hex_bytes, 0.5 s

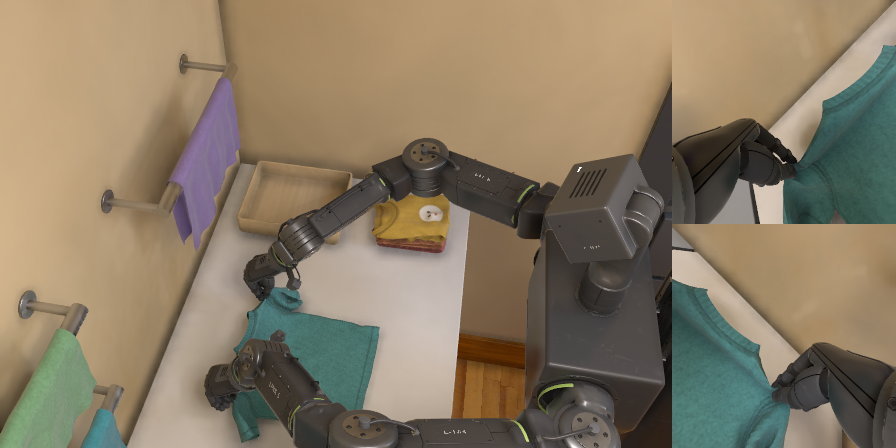R -155 1230 896, 5 100 -1, -99 5 13, 0, tips 12 35 105, 18 43 106, 3 40 106, -10 38 103, -23 39 92. L -202 1233 665, 4 100 -2, 97 -5 -26, 0, tips 12 -34 105, 20 -43 106, 2 -39 105, -11 -38 103, -23 -40 92. Base. Camera 2121, 0 75 67, 100 0 0

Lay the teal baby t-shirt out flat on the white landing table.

7FF818811800800800FFF8008008008008008008008008008008008008008008007FE7E9811800800800FF28008008008008008008008008008008008008008008007FB800800
